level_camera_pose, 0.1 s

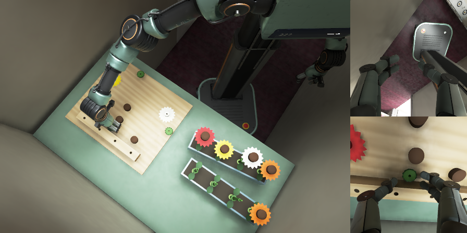R -289 1117 254, 0 100 -4, 90 -2 -43, 47, tips 0 -33 146, 12 32 147, -12 32 146. L 645 1156 488, 3 100 0, -100 3 -3, 39, tips 0 29 145, 12 -28 147, -12 -28 147. Base. Camera 1168, 1 97 25, 100 -1 0
R428779314500600496590498457047t500500500i500500500m500500500 L661789372503600500400503497039t500500500i500500500m500500500 B500500500

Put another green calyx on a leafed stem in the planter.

R428783314500600496590498457038t500504500i500496500m500496500 L661789372503600500400503497040t500501501
